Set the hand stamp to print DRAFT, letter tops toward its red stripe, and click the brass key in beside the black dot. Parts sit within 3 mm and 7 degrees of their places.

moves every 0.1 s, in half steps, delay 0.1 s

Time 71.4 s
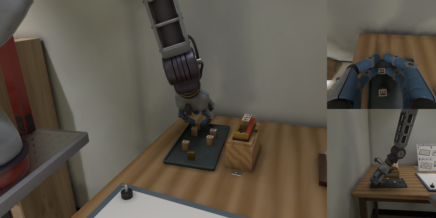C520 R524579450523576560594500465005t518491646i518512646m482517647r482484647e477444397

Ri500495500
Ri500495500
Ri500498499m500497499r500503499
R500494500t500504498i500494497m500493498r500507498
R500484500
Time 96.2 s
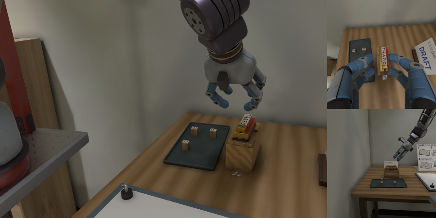C520 R538545395532577555587499451037t518473647i518526647m482526646r482474647e459426363

R443436466500516500500i500501500r500499500
R441444465499516502500
R445460466499516502500t500501500i500499500m500499500
R450474470500516500500
R465488478500512500500
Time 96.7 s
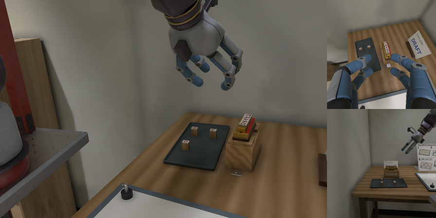C520 R524530386540577550579499438041t518471647i518528647m482528646r482471647e434416363

R475496485499508502500
hold
R496500499
R500502500500500500500
hold
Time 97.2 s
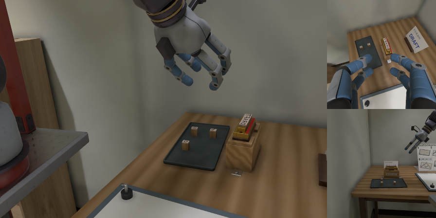C520 R519529383542577548575500434040t518472647i518528647m482528646r482472647e426415363

hold
hold
hold
hold
hold
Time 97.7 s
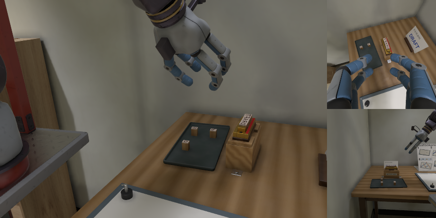C520 R519530383542577548575500434040t518472647i518528647m482528646r482472647e426415363

hold
hold
hold
hold
hold
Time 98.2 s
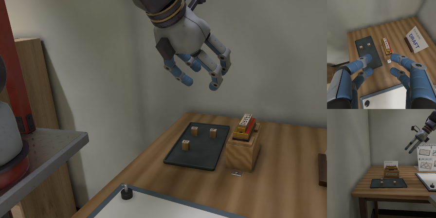C520 R519530383542577548575500434040t518472647i518528647m482528646r482472647e426415363

done
